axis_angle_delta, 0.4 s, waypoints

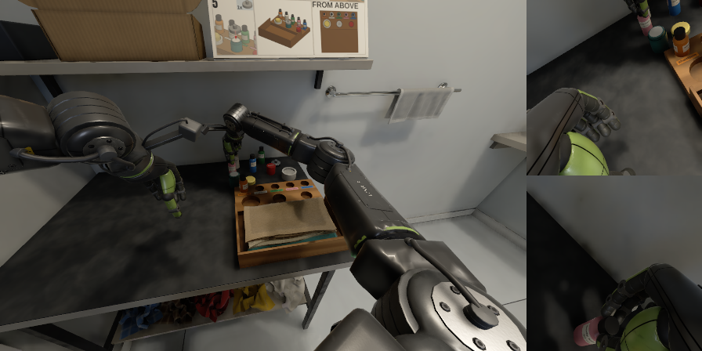R 684 -279 82, 0 0 -100, 98 -20 0, 16, tips 15 27 125, 24 59 125, 6 58 126, -10 40 66, -22 39 60. L 439 -46 160, -16 -6 -99, -96 25 14, 46, tips 15 -16 124, 21 -77 125, 4 -78 125, -13 -78 122, -28 -80 109. Base. Head -33 35. Camera 96 -49 442, 68 -45 -58, -55 -84 0

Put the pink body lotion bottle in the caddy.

right position: 0.0 0.0 0.0; gripper: 0.0; thumb: 0.1 1.4 -0.3; index: -0.1 -0.9 -0.1; middle: 0.0 -0.3 -0.2; ring: 0.0 0.0 -0.4; little: 0.1 0.0 -0.3
left position: 0.0 0.0 0.0; gripper: 4.6; thumb: 0.0 0.0 0.0; index: 0.0 -0.1 -0.1; middle: 0.0 0.0 0.0; ring: 0.0 0.0 0.0; little: 0.0 0.1 0.0
base: 0.0 0.0 0.0
head: 0.1 0.0
